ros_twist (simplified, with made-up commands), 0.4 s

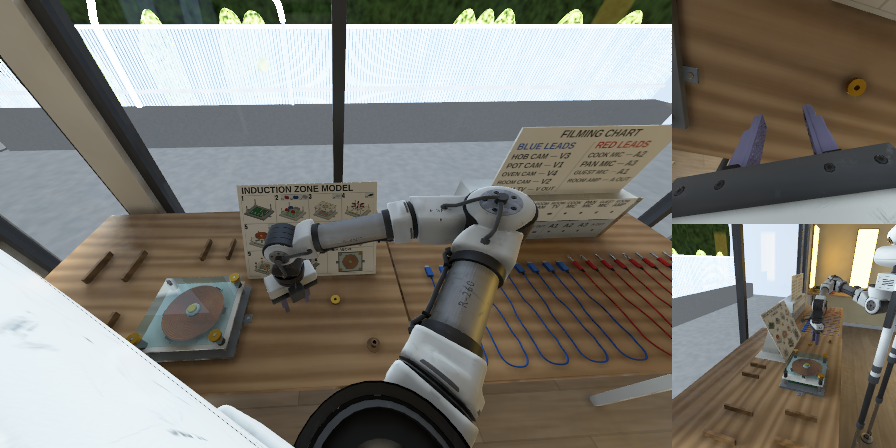R 462 256 85, 0 -1 -100, 82 -57 0, 44. Base. Camera 245 36 632, 66 32 -68, 44 -90 0

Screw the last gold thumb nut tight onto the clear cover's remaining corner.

twist: {linear: {x: 0.161, y: -0.125, z: -0.032}, angular: {x: 0.01, y: 0.01, z: 1.04}}
gripper: {position: 0.044}
cmd_vel: {linear: {x: 0.000, y: 0.000}, angular: {z: 0.000}}
